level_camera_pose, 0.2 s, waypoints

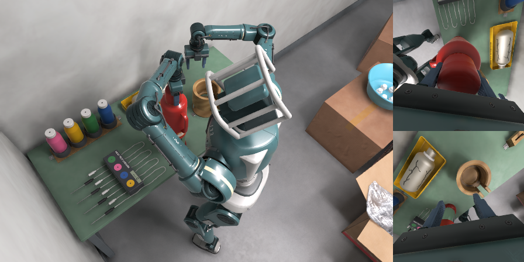R 45 1091 1061, 0 100 1, 99 0 16, 66. L -50 1001 796, -1 100 0, -30 0 96, 70. Base. Camera 1444, 4 85 53, 100 -5 0
R511773515500600501599500516066 L487750449499600500470500596070 B500500500

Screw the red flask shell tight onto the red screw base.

R512773515500600502599500516066 L487773449500600500471500596060
